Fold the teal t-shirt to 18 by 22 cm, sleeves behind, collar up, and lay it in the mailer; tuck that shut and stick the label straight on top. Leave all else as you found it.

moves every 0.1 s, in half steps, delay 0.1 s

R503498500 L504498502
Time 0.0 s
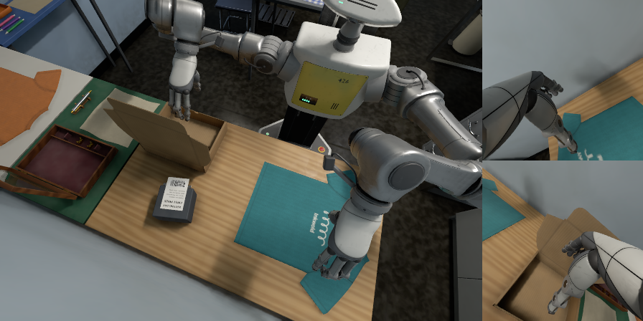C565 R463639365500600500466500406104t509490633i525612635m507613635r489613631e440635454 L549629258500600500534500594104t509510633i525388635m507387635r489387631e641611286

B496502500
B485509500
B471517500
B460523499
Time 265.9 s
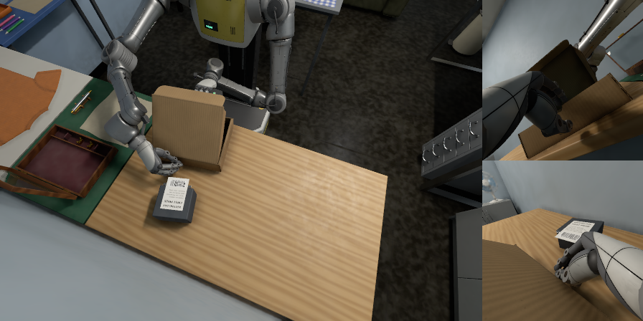C565 R442690333566574513519500402000t518545634i525555636m507554635r489555632e381655437 L458687395483554418511584553039t514477634i525422636m507422635r488421631e548713430

Rt500503499
Rt500502499
Rt500502499
Rt500503499
R497494503t500503499
R491490502t500503499 L501496504
R483484501 L503492507498500501500
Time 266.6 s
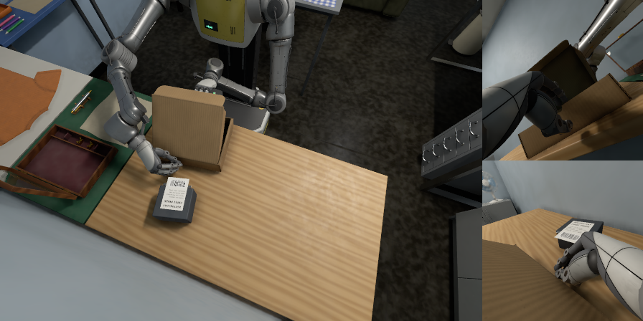C565 R442689333566574513519500402000t518545634i525556636m507554635r489555632e381655437 L458687396483554418511584553039t514477634i525422636m507422635r488421631e548713430

R476478502500502500500 L506490511496502501500t500499500
R467472504500502497500 L506486511494502502500
R460468504500502497500 L506482513494502502500i500501500r500501500
R452464508500504497500 L504474512493502501500
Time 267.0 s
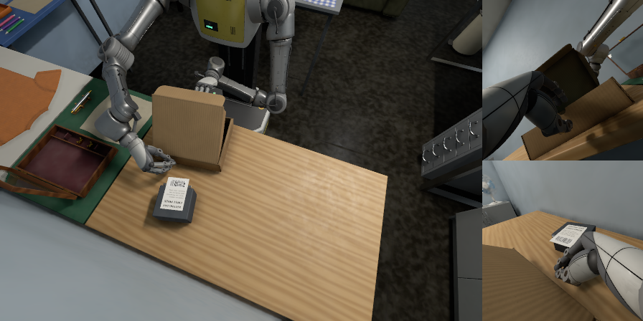C565 R436684333567574512518500402000t518545634i525556636m507554635r489555632e379653438 L459685397482551416511586550039t514477634i525422636m507422635r488421631e549713430

R449462513500504497500 L505468509491502502500m500501500
R445464518501504494500 L503462507487502503500t500499500e497488480
R446468523501506494500 L504456505481500505500i500501500e496484473
R444470527501508494500 L500448500477500506500e493482469
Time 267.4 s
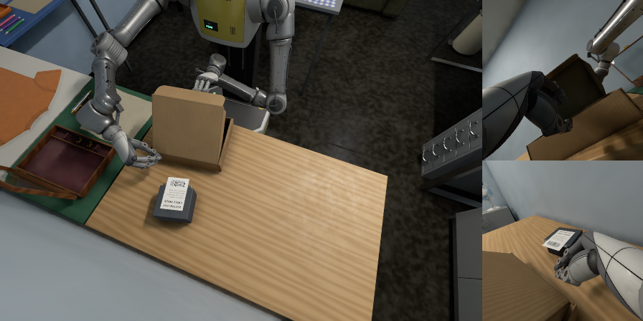C565 R424677335569572510515499401000t518545634i525556636m507554635r489555632e372650442 L460677399480544413510590543037t514476634i525423636m507423635r488422631e548712428

R445470531501508492500 L499440498477500506500m500501500r500501500e491480466
R448472534501506492500 L500436497475500504500t500499500e491476463
R454474535501506492500 L501438494475500504500i500501500e493476462
R465474536502508493500 L499444493477500506500t500499500e495476465
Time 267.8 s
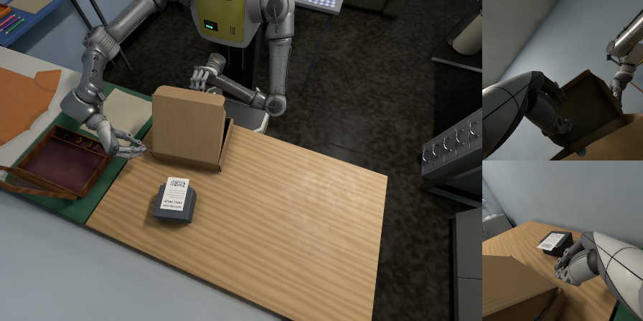C565 R413671342573568506509499400000t518545634i525556636m507554635r489555632e363650450 L459664398478527406506596527036t514475634i525423636m507424635r488423631e547707421

R476476537501508494500 L499450493479500506500m500501500r500501500e495476468
R486476547499506493500 L501456492483500504500t500499500e497476471
R495478561501506492500 L501460489487500503500i500501500e499478473
R502478573501508492500e457500565 L500464487487500503500
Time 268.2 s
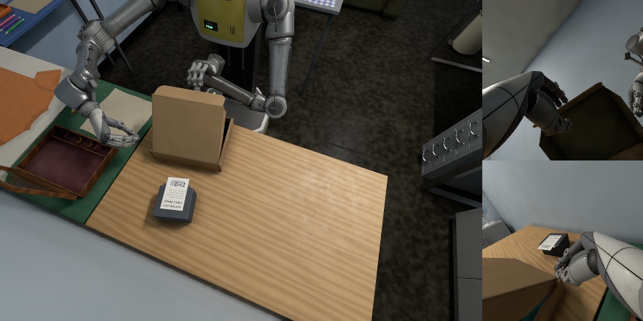C565 R408666351577564502503499400000t518545634i525556636m507554635r489555632e355650460 L459653396478513403503599513034t514475634i525424636m507424635r488424631e545702414

R510480579501508492500e458496569 L499470486487500503500i500502500m500501500r500501500
R519486577502506493500 L499480483490500503500t500499500r500502500
R522490569501504494500t500502499 L499490480493500503500t500494499i500504499m500502500r500504500
R525494562 L498496478494500502500t500498500i500503500r500502500
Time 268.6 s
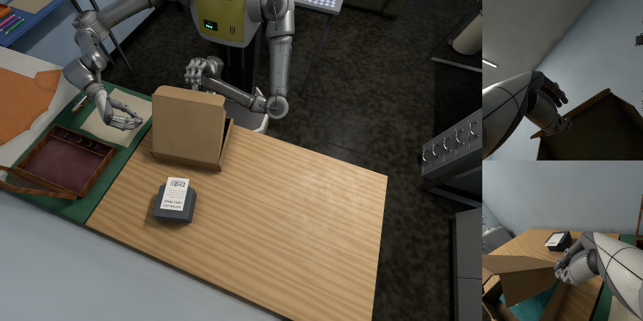C565 R410663367580560497497500400000t518545634i525556636m507554635r489555632e346649476 L458648392478505403501600505032t515474634i525426636m507425635r488425631e546698409

R524494555500500497500 L498496478494500502500i500501500m499500500r500503500
R524494545502502496500 L497498480496500501500t500497500i500502500m500501500
R523498538 L498498481t500499500m500502500
R518498529 L500498487i500501500m501500500r500501500
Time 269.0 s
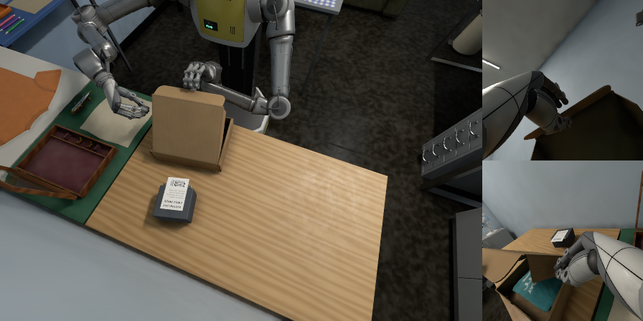C565 R415662377581558496495500400000t518545634i525555636m507554635r489555632e342649485 L457647387478501403500600501026t515470634i525429635m506427635r488429631e547696407

R513498520 L501500492498500501500t500496499i500503499m500501499
R509498511 Lt500499500i500501500m500502500
L502498499t500498500i500501500m500501500
Lt500494499i500503500m500502500
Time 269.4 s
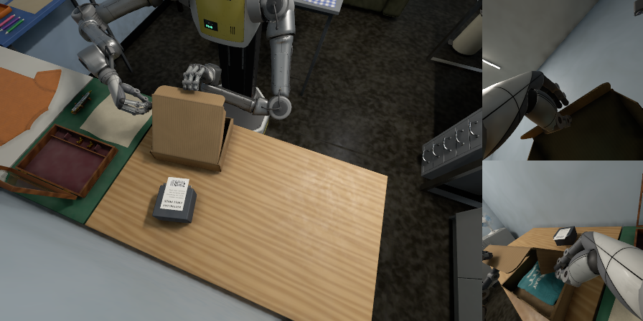C565 R417662381581558496495500400000t518545634i525555636m507554635r489555632e341649489 L457647385478500403500600500022t515469634i525431635m507429635r488429631e547695406

Lt500500501i500501500m500501500r500502500
Lt500498500i500502500m500504500r500504500
Lt500502500i500499500m500499500
Lt500495499i500503500m500501500
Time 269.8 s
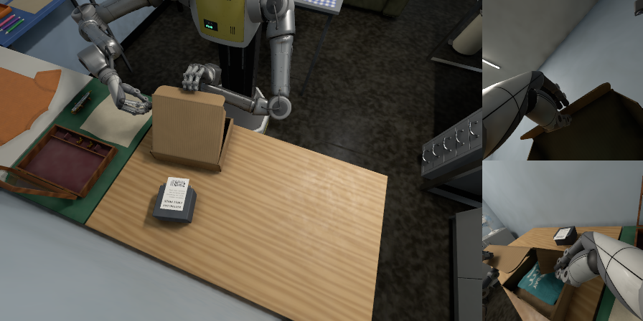C565 R417662381582558496495500400000t518545634i525555636m507554635r489555632e341649488 L457647385478500403500600500017t516466634i525434635m507431635r488432631e547695406

Lt500499500i500500501m500502500
Li499500500m500501500
Lt499503501i500499500
Lt500502501
Lt500496499i500504499m500501500r500503500
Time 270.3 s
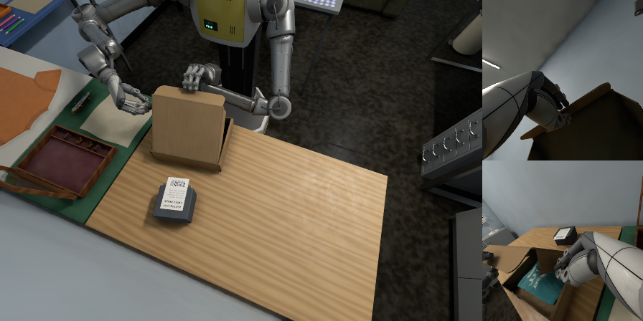C565 R417662381582558496495500400000t518545634i525555636m507554635r489555632e341649488 L457647385478500403500600500017t516466634i524434635m507431635r488433631e547695406

Lt500498500i500502500r500502500
Lt501496500i500503500m500504500r500503500
Lm500504500
Lt500501500i500499500m500502500
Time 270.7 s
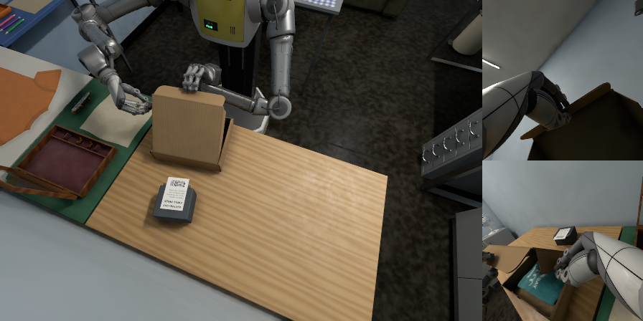C565 R417662381582558496495500400000t518545634i525555636m507554635r489555632e341649488 L457647385478500403500600500011t516463634i525437635m507434635r488436631e547695406

Lt500495499i500503500
Lt500499500i500501500m500501500r500502500
Lt501496500i500504500m500504500r500505500
Li500504500m500504500r500505500
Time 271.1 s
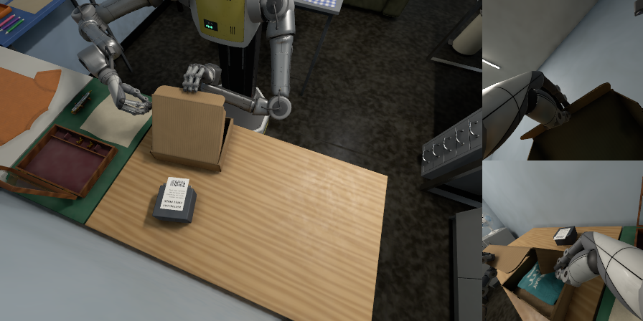C565 R417662381582558496495500400000t518545634i525555636m507554635r489555632e341649488 L457647385478500403500600500007t517460634i525439635m507436635r488438631e547695406

Lt501497500i500504500m500505500r500505500
Lt501497500i500503500m500505500r500504500
Lt500501500i500499500m500505500r500500499
Lt500498499i500502499m500500499r500502499
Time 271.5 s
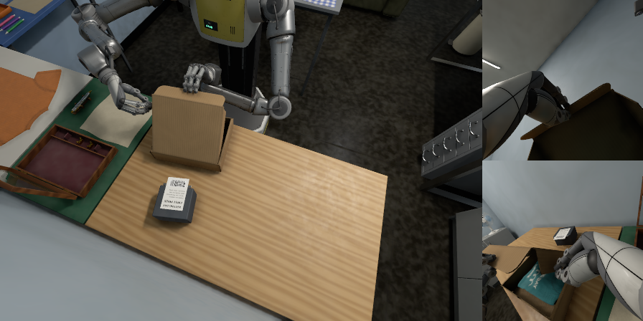C565 R417662381582558496495500400000t518545634i525555636m507554635r489555632e341649488 L457647385478500403500600500001t517459635i525442636m507442636r488443632e547695406

Lt501492497i499505498m500500499
Lt501486495i499508497m500501498r500501500
Lt501485495m499503498r500502499
Lt501486496
Lt501487495m500503499
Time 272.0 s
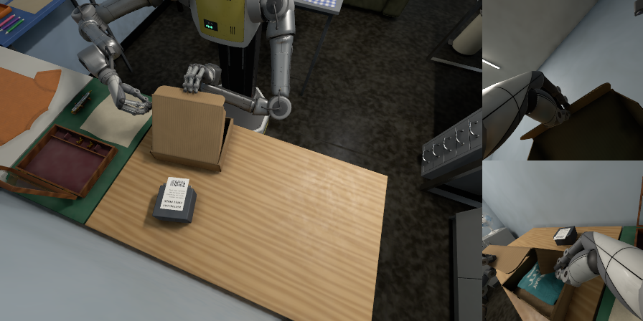C565 R417662381582558496495500400000t518545634i525555636m507554635r489555632e341649488 L457647385478500403500600500000t517458634i525443635m507441634r488443631e547695406

Lt501487495
Lt501487495i498508497
Lt501487495
Lt501487495
Lt501487495
Lt501487495
Lt501487495
R504498499 Lt501487495
Lt501487496r501503499
Lt501487495
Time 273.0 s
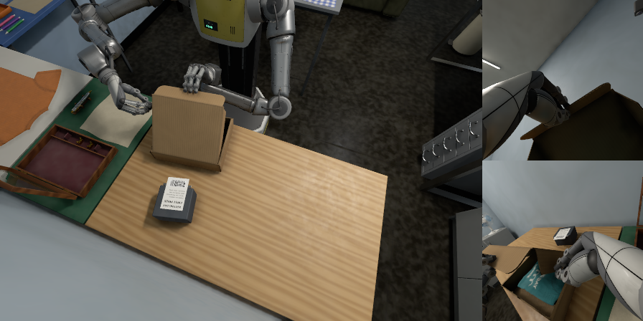C565 R417662381582558496495500400000t518545634i525555636m507554635r489555632e341650488 L457647385478500403500600500000t517458634i525443635m507442635r488443631e547695406

Lt501487495
Lt501487495r500503499
Lt501487495
R504498502499502498500 Lt501487496
R507500502 L503500500499500498500t501487496m499502500
R511500501 Lt501487496
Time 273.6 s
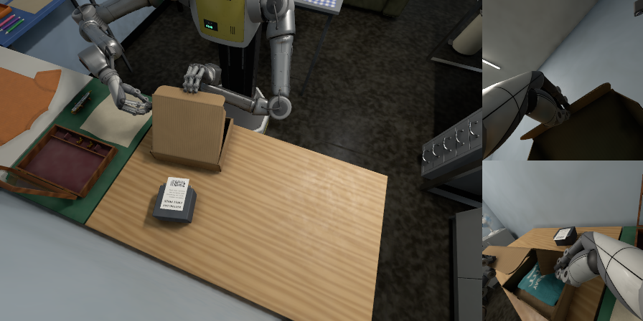C565 R417662381582557495494500400000t518545634i525555636m507554635r489555632e341650488 L457647385478500403500600500000t517458634i525443635m507442635r489443631e547695406

R516498500 Lt501487495m500502499
R517498499 L503498500t501487495
R519498498 Lt501487495
R516498497 L503500503t501487495
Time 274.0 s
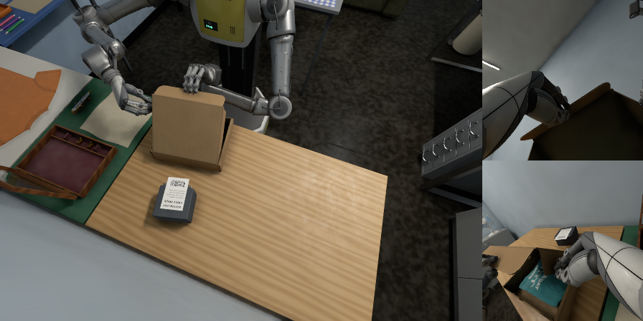C565 R420662380582557495494500400000t518545634i525555636m507554635r489555632e342651487 L457647385478500403501600500000t517457634i525443635m507442635r489443631e548695406

R516500500i499497499 L503502503t501487495
R513502503 L502504506t501487495
R508504504 L503508507498500501500t501487496e502500499
R505508506 L505512509t501487495
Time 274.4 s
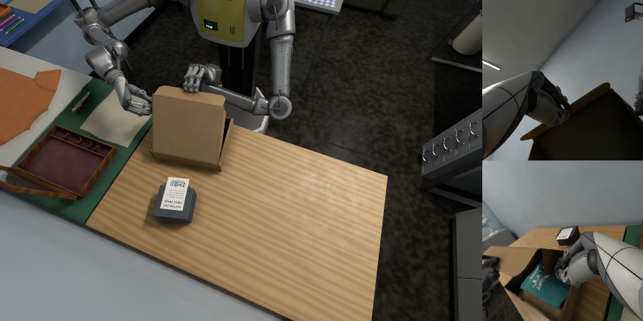C565 R422662380582557495494500400000t518545634i525555636m507554635r489555632e342652486 L457648386478500403500600499000t517458634i525443635m507442635r489443631e548695406

R503510507 L504514512498500501500t501487495
R505510509 L504516512496500501500t501487495
R505512509 L504518512496500501500t501487495
R505514509 L506520513496500501500t501487496r500503498
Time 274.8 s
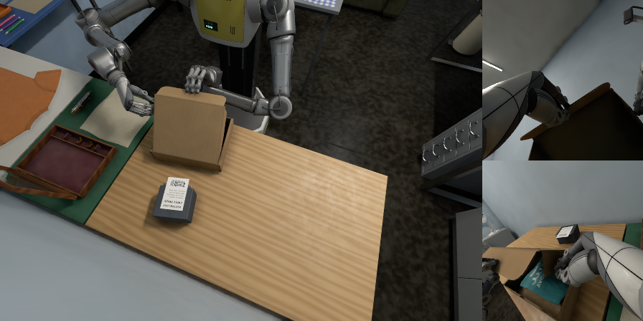C565 R423665382582557495494500400000t518544634i525555636m507554635r489555632e342653487 L458651388478497403500600497000t517458634i525443635m507442635r489443631e549696407

R505514509 L504522515t501487496
R505514509 L506524513497500503500t501487495
R505516509 L506526513496500501500t501487495r500502499
R506516508 L504524512496500501500t501487495e504504505
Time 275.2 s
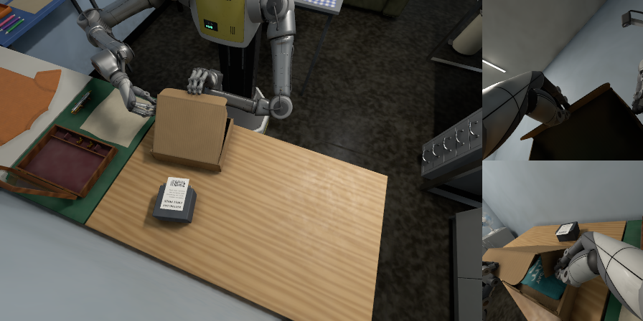C565 R423668383582557495494500400000t518544634i525555636m507554635r489555632e342655489 L458656391478494403499600494000t517458634i525443635m507442635r489443631e550698410

R505516506 L504524512t501487495e503502503
R505516506 L503524510498500501500t501487495e502504506
R503514507i500498499 L503522510496500501500t501487495
R504512505 L503522507t501487496m500501500
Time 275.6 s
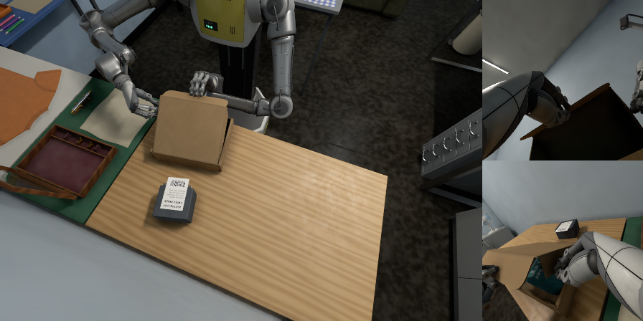C565 R423672385582557495494500400000t518544634i525555636m507554635r489555632e343658491 L459662394478491403498600491000t517458634i525443635m507442635r489443631e551699411

R504512505 L503520507498500501500t501487496
R504510505i499498499 L502516506498500501500t501486495
R503508503 L503514503t501486495
R503506503 L503510503498500501500t501486495
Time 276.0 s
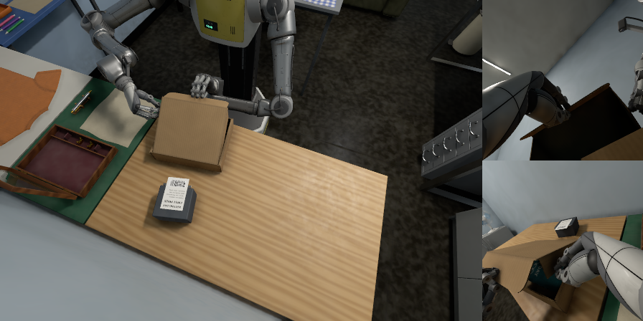C565 R424675386582557495494500400000t518545634i525555635m507554635r489555632e343659492 L459666395478488403498599489000t517458634i525442635m507442635r489443631e552701413

L503506503t501486495
R504500502 Lt501486495
Lt501486495
Lt501486495
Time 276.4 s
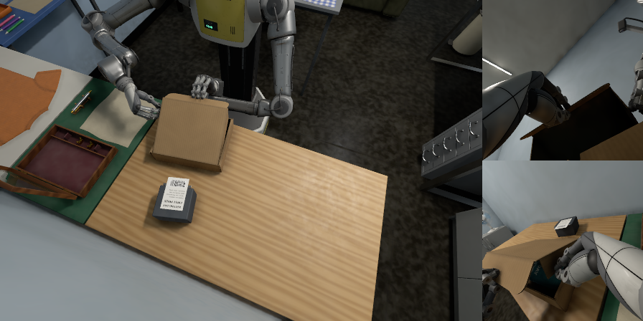C565 R424676386582557495494500400000t518545634i525555635m507554635r489555632e343660492 L459667395478488403497599488000t517458634i525443635m507442635r489443631e552701413

Lt501486495
R503498500 Lt501486495
R500498500 Lt501486495
R498496501 Lt501486495r500501499
R496494501501500502500t500501500i500499500m500501500r500501500 Lt501486495
R492492499503498503500t500499500i500501500m500502500r500502500 Lt501486495
R489490499504498502500t499495500i500505500m500506500r500506500 Lt501486495
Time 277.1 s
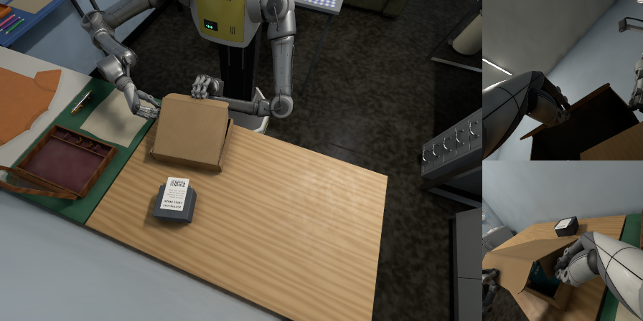C565 R423675386582557496494500400000t518545634i525556636m507554635r489555632e343659492 L459667395478488403497599488000t517458634i525442635m507441635r489443630e552701413

R486490498504500502500t500498501i500503500m500503501r500502500e494474492 Lt501486495r500501500
R485488497505500503500t499497501i500504500m500505501r500504500 Lt501486495
R483486495507498505500t500499500i500501500m500502500r500502500 Lt501486495
R487486493507498505500t499496500i500504500m500505500r500505500 Lt501486495
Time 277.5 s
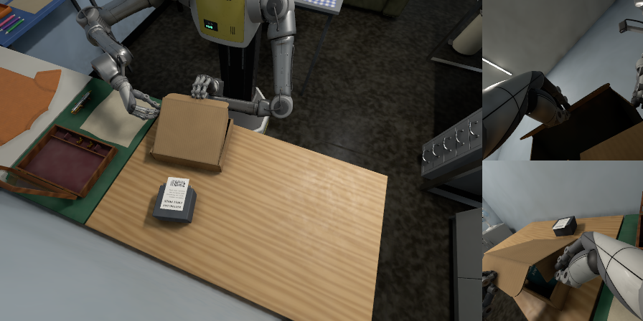C565 R420674385581559498495503400002t517541635i525559636m507559636r489559632e341654491 L459667395478488403497599488000t517458634i525442635m507441635r489443631e552701413

R490484490507498505500t500499500i500502500m500500499r500501500 Lt501486495
R493484485508496507500t500497500i500503500m500503500r500503500 Lt501486495
R495482481511496507500t500500499i500501500m500501500r500500499 Lt501486495
R499482480511498507500t499497500i500503500m500504500r500504500 Lt501486495
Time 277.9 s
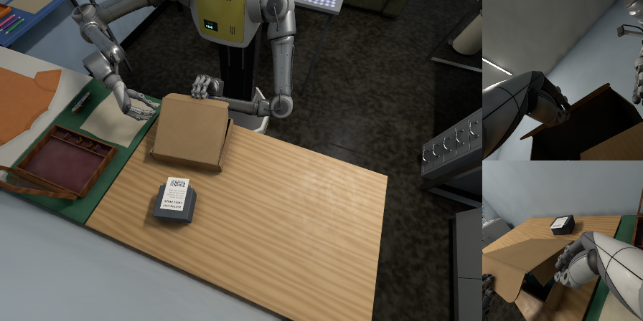C565 R416671383579562503497509400008t517539634i525563636m507562635r489563632e341649488 L459667395478488403497599488000t517458634i525442635m507441635r489443631e552701413

R501482479511498507500t500499500i500501500m500501500r500501500 Lt501486495
R501482476511496507500t499496500i500504500m500503500r500504500 Lt501486495
R503482475512496508500t500499500i500501500m500501500r500501500 Lt501486495
R503484475510498510500t499496500i500504500m500504500r500504500 Lt501486495
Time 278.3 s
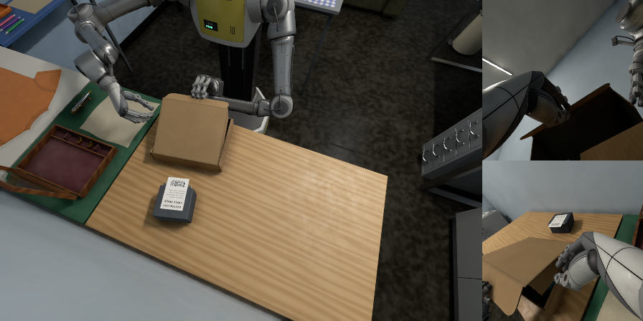C565 R416667378576564510499517401013t516536634i525565635m507565635r489566631e343645479 L459667395478488403497599488000t517458634i525442635m507441635r489443631e552701413

R504484473509498508500t500499500i500501500m500501500r500501500 Lt501486495
R504486473511496507500t499496500i500504500m500504500r500504500 Lt501486495
R506488472511496507500t500499500i500501500m500501500r500501500 Lt501486495
R506488472511498507500t499496500i500504500m500504500r500503500 Lt501486495
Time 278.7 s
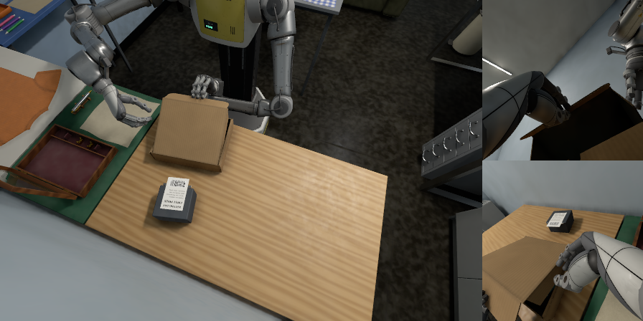C565 R416665373572567518500525403019t516533634i525568635m507568635r489569631e346640470 L459667395478488403497599488000t517458634i525442635m507441635r489443631e552701413

R506490472511498507500t500499500i500501500m500501500r500501500 Lt501486495
R507492471510498510500t499496500i500503500m500504500r500504500 Lt501486495
R509496470510496510500t500499500i500501500m500501500r500501500 Lt501486495
R512498467512496508500t499496500i500504500m500503500r500503500 Lt501486495
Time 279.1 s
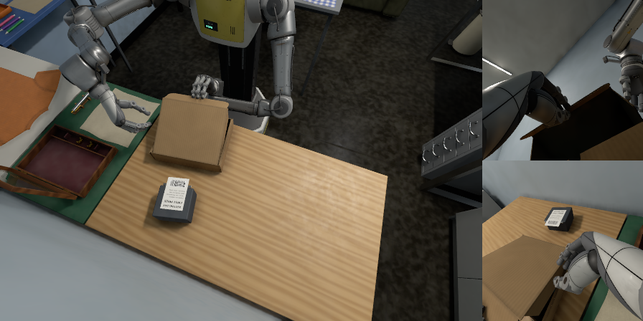C565 R417663366568569525501533406025t515530634i525571635m507571635r489572631e351636461 L459667395478488403497599488000t517458634i525442635m507441635r489443631e552701413

R516502462512496508500t500499500i500501500m499500500r500501500 Lt501486495
R522508457512498508500t499496500i500503500m500503500r500503500 Lt501486495
R526510453512498508500t500499500i499500500m500501500r500501500
R531512452512496508500t499497500i500503500m500504500r500504500
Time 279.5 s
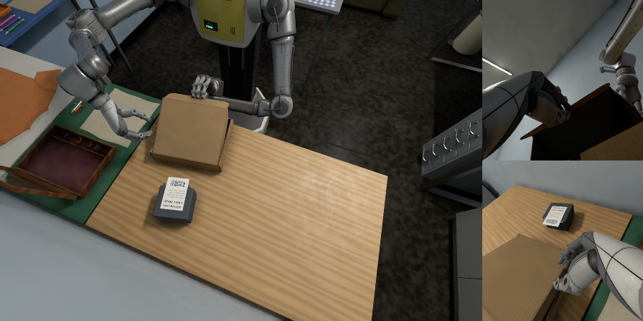C565 R419664358563570534501542409031t515527634i525574635m506574635r489575631e360633449 L459667395478488403497599488000t517458634i525442635m507441635r489443631e552701413

R534516452510496510500t500499500i500501500m500501500r500501500
R536518453510496510500t499497500i500504500m500503500r500503500
R540518455512498508500t500499500i500501500m501500500r500499500
R543518458512498508500t499497500i500503500m500503500r500503500
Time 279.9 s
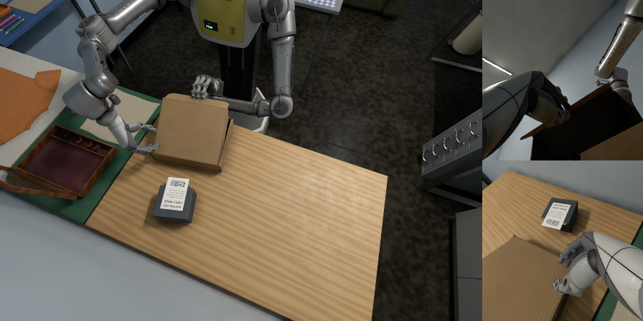C565 R427668347557570544502552415037t514524634i525577636m506577635r488578631e381629432 L459667395478488403497599488000t517458634i525442635m507441635r489443631e552701413

R544520465510496510500t500499500i501500500m500501500r500501500
R542518476509496508500t499497500i500503500m500504500r500504500
R543516486508498507500t500499500i499500500m500501500r501500500
R540516496504500505500t499497500i500503500m500503500r500503500
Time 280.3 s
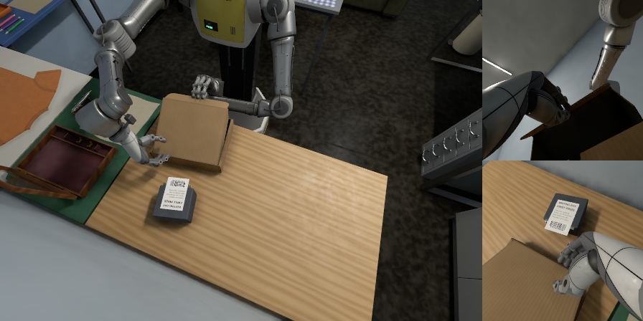C565 R435672340553569550501559419040t514523634i525579636m507579635r488580631e396627424 L459667395478488403497599488000t517458634i525442635m507441635r489443631e552701413

R539514504501500504500t500499500i500501500m500499500r500500499
R534514511501500502500t499497500i500504500m500503500r500504500
R530512512501500502500t499494500i500506500m500506500r500506500e507504499
R521510514t499491500i500509500m500510500r500509500
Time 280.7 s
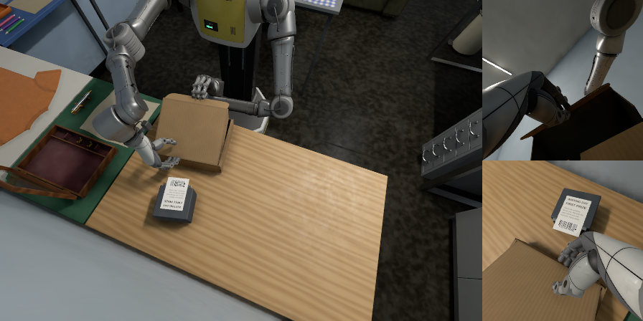C565 R444676340551568553500561421046t513519634i525582636m507581635r489583631e402628422 L459667395478488403497599488000t517458634i525443635m507441635r489443631e552701413

R517510515t498490500i500510500m500514501r500510500
R514514514t498489500i500511500m500520502r500511500
R512516511t498489500i500511500m500525502r500511500
R509516511t499491499i500509499m500528501r500509500
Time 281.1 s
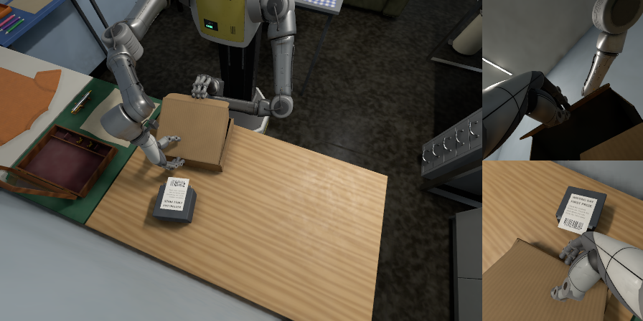C565 R446677341550570552499560420064t512509634i525594636m506584632r489594631e400629423 L459667396478488403497599488000t517458634i525442635m507441635r489443631e552701413

Rm500531501
Ri500502500m500534501
Rt500499500m500536501
R507518505m500539501
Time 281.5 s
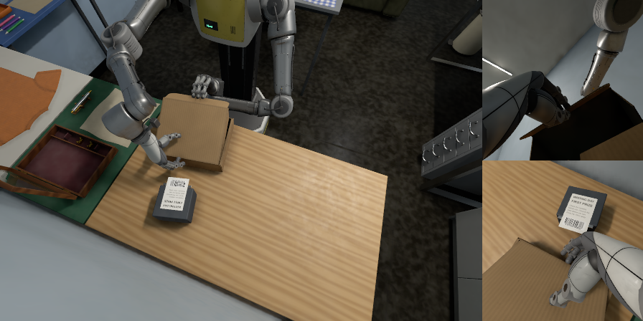C565 R446676342550570551498560420079t510500633i525603635m506587631r489603631e399629423 L459667396478488403497599488000t517458634i525442635m507441635r489443631e552701413

R507518505505498496500m500540500
Rm500541499
Rm500523499
Rm500485503
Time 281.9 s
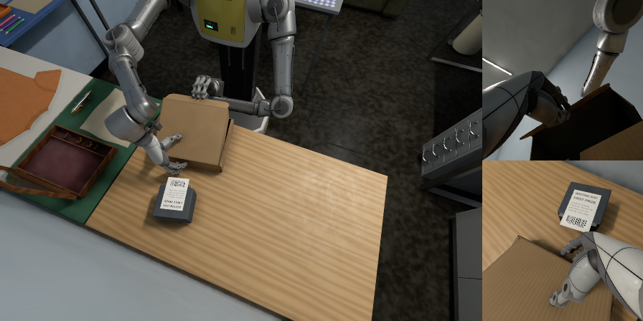C565 R447680342550569553499561421099t510500634i525603635m506626631r489603631e400630423 L459667395478488403497599488000t517458634i525442635m507441635r489443631e552701413

Rm500478504
Rm500483502
hold
hold
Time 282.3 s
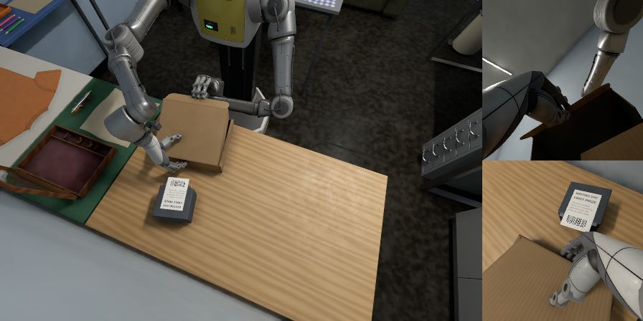C565 R447679342550568553500561421088t510500634i525603635m506604635r489603631e400630423 L459667395478488403497599488000t517458634i525443635m507441635r489443631e552701413

R498494501
R497490500
R497488497
R497488497
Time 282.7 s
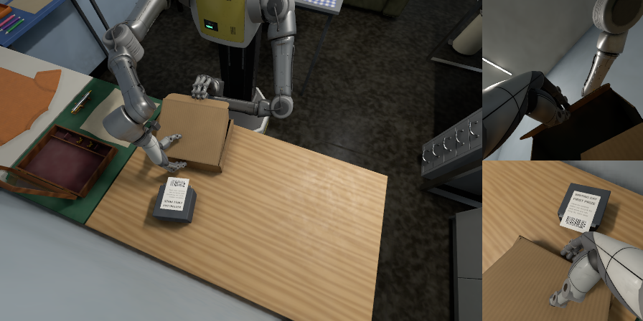C565 R447678341550568553500561421087t510499634i525603635m506603635r489603631e401630422 L459667395478488403497599488000t517458634i525443635m507441635r489443631e552701413

R497488497
R496488498
R498492501
hold
